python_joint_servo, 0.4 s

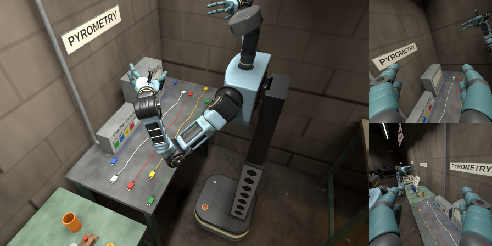R joints 19 59 55 115 -44 90 -97, 302 -321 1524, 45 89 -7, 89 -45 -8, 112, tips 19 -66 131, 19 66 131, -19 66 131, -19 -66 131. L joints 37 37 40 119 -69 100 -117, 374 296 1481, 50 -86 -7, -83 -46 -30, 112, tips 19 66 131, 19 -66 131, -19 -66 131, -19 66 131. Torso joints 868. Base. Camera -87 955 1988, 30 -65 -70, -91 -41 -1
right.servo_j([0.327, 1.025, 0.960, 2.007, -0.773, 1.563, -1.701])
right.gripper.move(0.112)
right.move_thumb(0.019, -0.066, 0.131)
right.move_index(0.019, 0.066, 0.131)
right.move_middle(-0.019, 0.066, 0.131)
right.move_ring(-0.019, -0.066, 0.131)
left.servo_j([0.654, 0.641, 0.700, 2.072, -1.211, 1.737, -2.046])
left.gripper.move(0.112)
left.move_thumb(0.019, 0.066, 0.131)
left.move_index(0.019, -0.066, 0.131)
left.move_middle(-0.019, -0.066, 0.131)
left.move_ring(-0.019, 0.066, 0.131)
torso.move(0.868)
base.move(0.000, 0.000, 0.000)

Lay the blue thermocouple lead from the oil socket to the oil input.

right.servo_j([0.328, 1.024, 0.969, 2.012, -0.770, 1.565, -1.694])
left.servo_j([0.654, 0.642, 0.708, 2.076, -1.205, 1.740, -2.041])
base.move(0.080, -0.015, 0.015)
